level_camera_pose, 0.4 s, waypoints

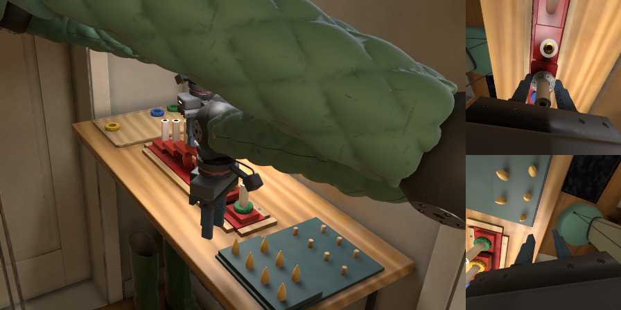R -8 579 803, -1 100 0, -43 -1 -90, 35. L -49 559 1138, 0 100 0, 88 0 47, 45. Base. Camera 684, 2 47 88, 100 -5 0
R498645451499600500457499410035 L488640534500600500588500547045 B500500500

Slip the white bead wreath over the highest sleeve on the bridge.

L488641534500600500588500547056
